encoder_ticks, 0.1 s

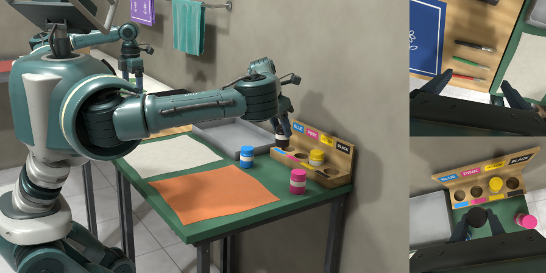R joints 100 32 -98 86 -102 74 -122, 601 -149 930, 42 0 -91, -2 -100 -1, 40. L joints 132 82 -119 116 101 -100 33, 357 389 960, 0 0 -100, 0 -100 0, 110. Torso joints 308. Base. Camera -236 -1079 1387, 49 79 -36, 85 -52 0
3184,2416,932,3032,884,2884,663,40,3553,2985,697,3370,3192,916,2427,110,308,0,0,2048

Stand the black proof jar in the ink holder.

3183,2444,942,2970,905,2874,570,31,3553,2985,697,3370,3192,916,2428,110,308,0,0,2048
